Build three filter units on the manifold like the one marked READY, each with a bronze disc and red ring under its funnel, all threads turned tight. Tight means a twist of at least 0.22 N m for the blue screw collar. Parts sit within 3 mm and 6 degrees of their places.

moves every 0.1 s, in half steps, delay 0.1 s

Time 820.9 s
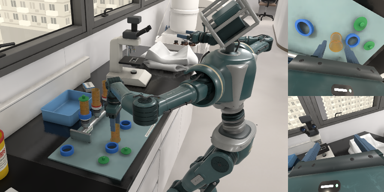C527 R568616712419500558558500581110e685616661 L473686527501600500478500402058e507623460

L500514500
hold
hold
L500498500500500500480
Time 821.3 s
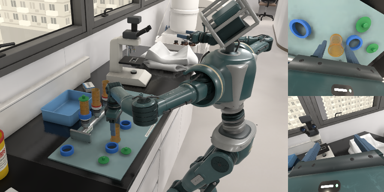C527 R568616713419500558558500581110e685616661 L473689527500600500478500402058e506623461

hold
L500500500
hold
hold
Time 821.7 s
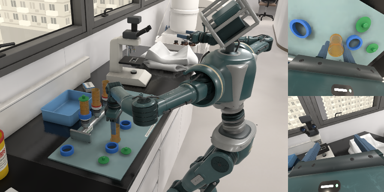C527 R568616713419500558558500581110e685616661 L473689527500600500478500402042e506623461

hold
L500500500500500500495
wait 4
L500498500
L500492500
L502476505
L504462513
L510448534e486486520
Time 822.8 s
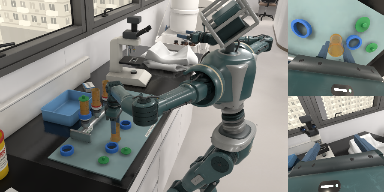C527 R568616712419500558558500581110e685616661 L473687528500600500478500402042e506623461

L513440558e470482536
L514438579e458480552
L513442590e452478568
L508446598e451474578
